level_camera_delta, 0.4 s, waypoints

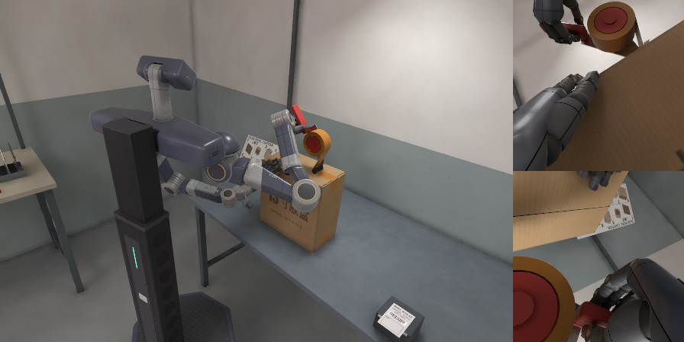R 215 469 1298, 81 9 57, -52 57 64, 17, tips 16 28 125, 21 60 125, 4 61 125, -13 62 122, -27 62 109. L 108 727 1281, 80 37 47, -33 93 -18, 29, tips 55 -104 74, 27 -143 97, 4 -153 102, -18 -145 97, -41 -127 80. Base. Camera 996, 1 46 89, 100 -2 0

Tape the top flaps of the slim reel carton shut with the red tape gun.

R462503543500502498485t505531488i500495499m500494497r500493498l500494499 L502506502497501501501t500500500i500500500m500500500r501501501l501510512 B500500500
